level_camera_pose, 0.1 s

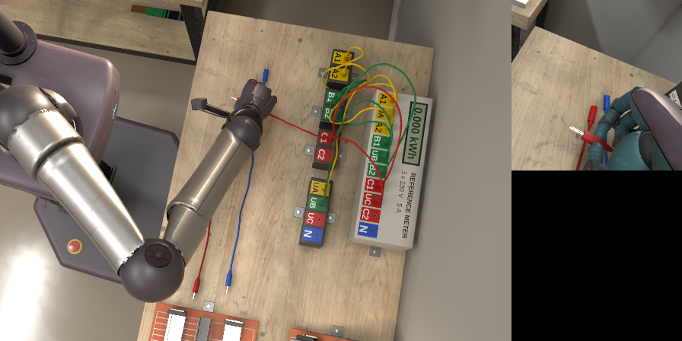R -45 1394 434, -16 98 8, 43 0 90, 0, tips 18 37 105, 19 56 107, 6 45 63, -10 42 56, -22 42 51. Base. Camera 1435, -1 98 20, 100 2 0
R489848358484598508543500590000t500500500i500500500m500500500r500500500l500500500 B500500500

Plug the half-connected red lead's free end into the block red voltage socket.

R489846358502600496524504597000t503524482i506476481m500499501r500500501
